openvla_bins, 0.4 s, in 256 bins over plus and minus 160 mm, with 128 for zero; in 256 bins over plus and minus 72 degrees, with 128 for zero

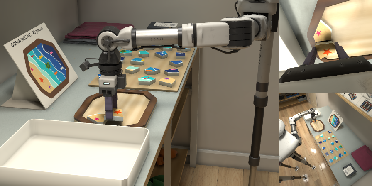R -84 53 1415, 1 93 36, 16 -36 92, 59. Base. Camera 626, -2 -93 -37

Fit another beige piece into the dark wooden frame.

129 136 132 128 128 128 119 128 128 128
